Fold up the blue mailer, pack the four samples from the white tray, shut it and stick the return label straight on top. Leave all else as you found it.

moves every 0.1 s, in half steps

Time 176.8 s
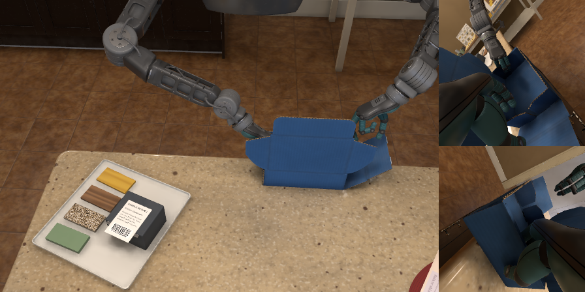C548 R530774485501587450600499501004t516542623i523562624m506560624r490543556e428702540 L606747488503597477600497498051t515486624i524420625m507420625r490460566e665686576

R448502483500508502500i499492497m500486493 L509496463507506507500
R448502483500510500500t503519492i499491497 L511494461505506508500
R446502483500510500500 L511496465507506509500
R446504483500508500500 L511496465507506509500
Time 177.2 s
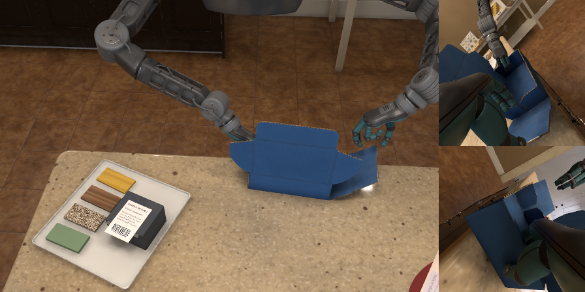C548 R520774482498587450600500495004t517542623i523562624m508559624r490543556e422700543 L608746481496598482600503494052t515486624i524420625m507420625r490460566e662691569

R448504483500508500500 L515498463507506509500
R448504483500508500500 L521500466507506509500
R450504484500510500500 L530504473509504509500
R467508489 L537510485509502509500
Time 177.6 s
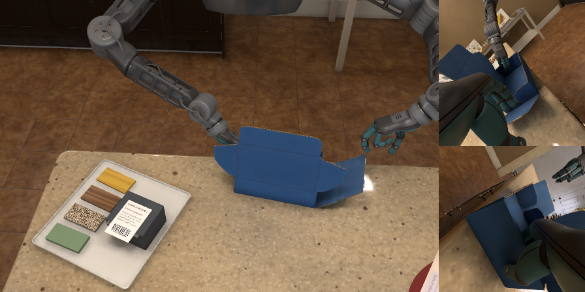C548 R510774478495586450599499489004t517542623i523562624m508559624r490543556e417699546 L612747475488598487599511490052t515486624i524420625m507420625r490460566e658696563

R486510497 L539512490509502507500
R496510500 L528510495
R496510500502500502500
Rt501519491
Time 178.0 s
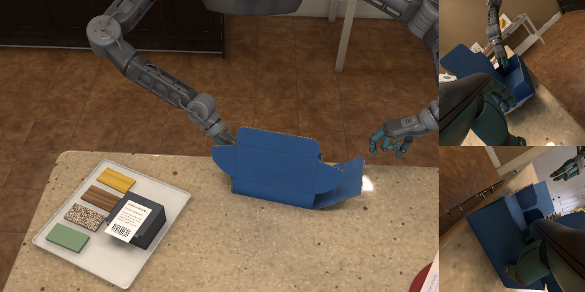C548 R510774478495587450599499489004t517542623i523562624m508559624r490543556e416699546 L617748475485598490599514490052t515487624i524420625m507420625r490460566e656698561

hold
hold
L499530472502510500500
L495558444502522500500
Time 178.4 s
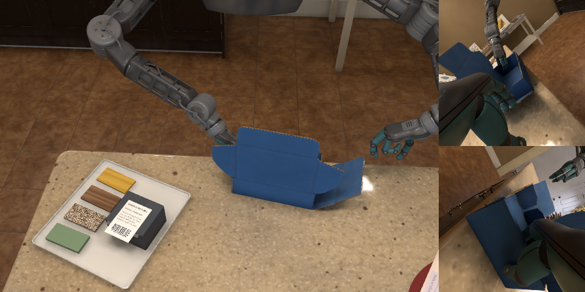C548 R510774478495587450599499489004t517542623i523562624m507559624r490543556e416699546 L617752471485599491598513486052t515487624i524420625m507420625r490460566e655699558

L480574432504528500500
L471564440502524498500
L453534466502514498500
L439498489
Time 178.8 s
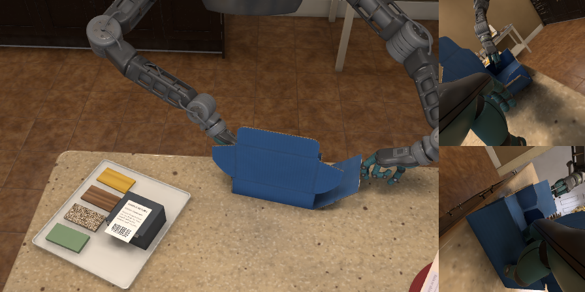C548 R510774478495587450599499489004t517542623i523562624m508559624r490543556e416699546 L610761462484599495595514473052t515487624i524420625m507420625r490460566e638705541

L438470508
Rt501518492m498486493 L443458513e519492514
L443454517
L441454517498500502500
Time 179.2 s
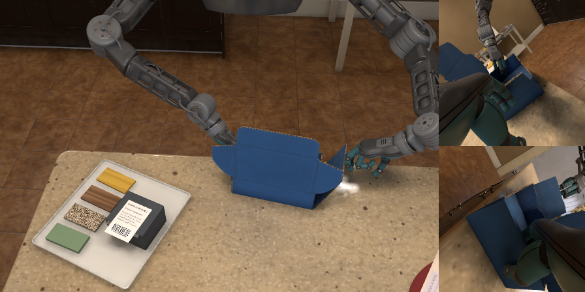C548 R510774478495587450599499489004t517542623i523562624m507559624r490543556e416699546 L598753464485599495595513473052t515487624i524420625m507420625r490460566e640704543

L436466520497500506500
L428476521497502508500
L424492521495502512500
L419504515491502517500
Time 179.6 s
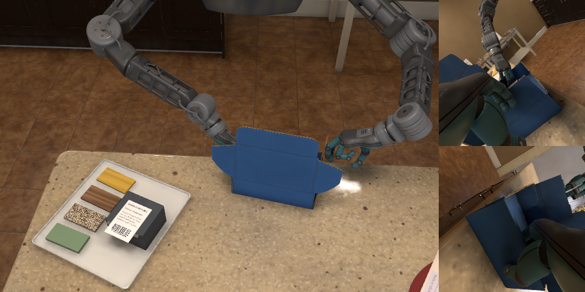C548 R510774478495587450599499489004t517542623i523562624m507559624r490543555e416699546 L584749468479597492594518472052t515487624i524420625m507420625r490460566e641705545

L425520511488502519500e493526509
L428532504486504521500e487530507
L440546497484504522500
Rt500518492i500491497 L451552490484504522500
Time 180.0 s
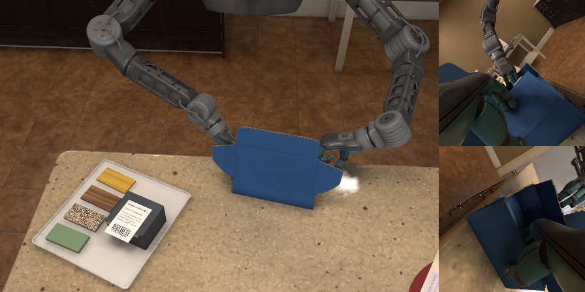C548 R510774478495587450599499489004t517542623i523562624m507559624r490543556e416699546 L570756467465592482590528467051t515487624i524422625m507420625r490460566e639711547

L471540491
L488518495497500506500i500497500
hold
Li500498500
hold
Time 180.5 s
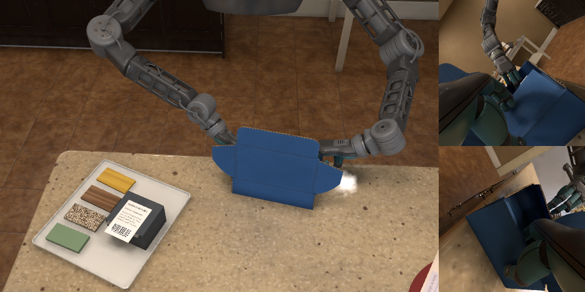C548 R510774478495587450599499489004t516542623i524562624m507559624r490543556e416699546 L567759466461590480589531466052t515487624i523420625m507420625r490460566e636715547

L496512500496500500500i501497501
L490530495488500501500
L486540495482496496500
L486532497479492486500
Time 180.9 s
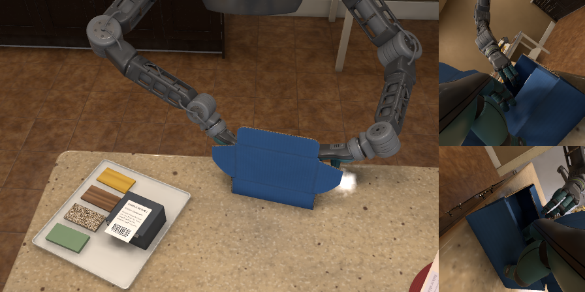C548 R510774478495587450599499489004t516542623i524562624m507559624r490543556e416699546 L566764465463588472590526464053t515487624i524417626m507420625r490460566e635717548

L490520501478488480500i500501500
L492514501480486476500
L492518503480486476500i499502500
L492518501478486478500i499502500
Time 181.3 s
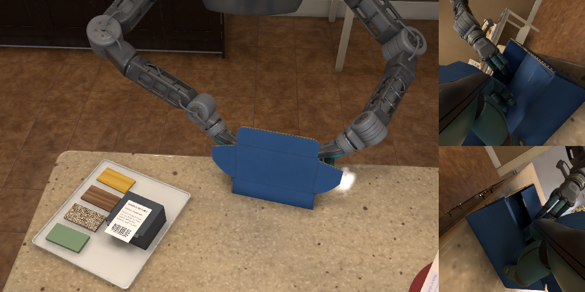C548 R510774478495587450599499489004t516542623i524562624m507559624r490543556e416699546 L565767464480588457595507470053t515487624i524418626m507420625r490460566e639716551

L494524501474486482500i499503499e519492514
L496530502473488488500
L498530502477494494500
L500518502488498499500i501502500
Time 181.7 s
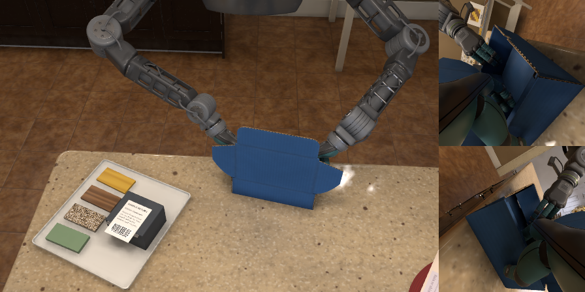C548 R510774478495587450599499489004t516542623i524562624m507559624r490543556e416699546 L564772464490581442597495476052t515487624i523420625m507420625r490460566e643716555

hold
hold
hold
L502504500498498496500t500495500i500501500m500505500
Rt499518493 L504506500497496494500
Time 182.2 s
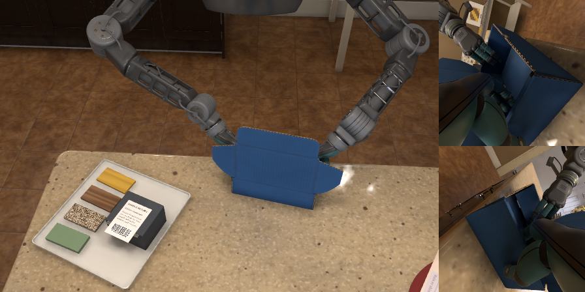C548 R510774478495587450599499489004t516542623i524562624m507559624r490543556e417699546 L564772464490580441597495477051t515486624i524420625m507421625r490460566e643716555

L506506499495494492500t500495500i500500501m500505500
L506506499495494494500t500496500m500505500
L506506497495494494500t500496500m500505500
L508506497497494492500t500496500i500500499m499500500
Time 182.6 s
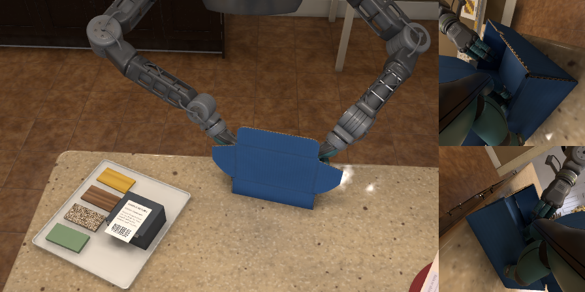C548 R510774478495587450599499489004t516541623i524562624m507559624r490543556e417699546 L566773464496579439598490481042t515480624i524419626m507426626r490460566e644716556

L508504497495494492500t500496500m500499500
L508504497495494494500t500496500
L508506497495494494500
L508506497497494494500t500497500i500500501
